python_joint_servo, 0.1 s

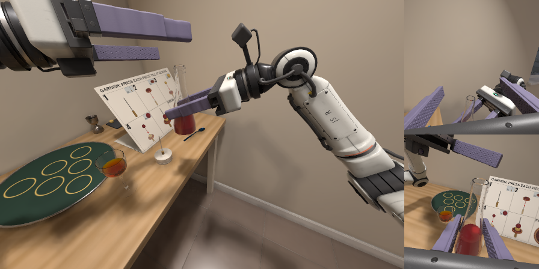R joints 71 23 -44 104 -92 66 -7, 477 86 262, 19 89 -42, 98 -21 0, 48. L joints 67 52 -22 129 78 -57 -140, 459 87 403, 64 -77 -7, -73 -63 27, 128. Torso joints 235. Base. Head 3 37. Camera 158 3 419, 80 4 -60, 4 -100 0
right.servo_j([1.243, 0.407, -0.764, 1.815, -1.610, 1.151, -0.123])
right.gripper.move(0.048)
left.servo_j([1.169, 0.900, -0.383, 2.259, 1.368, -0.991, -2.447])
left.gripper.move(0.128)
torso.move(0.235)
base.move(0.000, 0.000, 0.000)
head.move(0.045, 0.637)

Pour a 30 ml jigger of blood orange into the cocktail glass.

right.servo_j([1.245, 0.407, -0.765, 1.817, -1.612, 1.150, -0.120])
right.gripper.move(0.038)
left.servo_j([1.167, 0.902, -0.382, 2.261, 1.367, -0.990, -2.447])
base.move(-0.001, 0.000, 0.001)
